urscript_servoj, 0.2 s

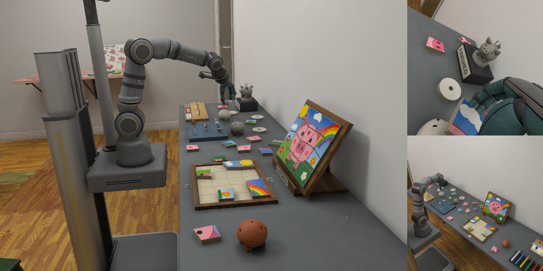R joints 0 6 24 103 17 38 -31, 464 225 92, 0 1 -100, 72 69 0, 42, tips 13 10 104, 20 65 105, 5 64 105. Torso joints 349. Base. Camera 259 -1147 420, 6 94 -33, 100 -8 -5
servoj([0.0067, 0.1109, 0.4265, 1.7951, 0.2949, 0.6556, -0.5398])
rq_move(123)
set_thumb([0.013, 0.010, 0.104])
set_index([0.020, 0.065, 0.105])
set_middle([0.005, 0.064, 0.105])
set_torso([0.349])
set_base([0.000, 0.000, 0.0000])

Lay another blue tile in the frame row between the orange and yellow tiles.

servoj([0.1206, -0.0038, 0.3535, 1.9125, 0.4361, 0.6891, -0.7088])
rq_move(170)
set_thumb([0.013, 0.022, 0.103])
set_index([0.020, 0.059, 0.105])
set_middle([0.005, 0.058, 0.104])
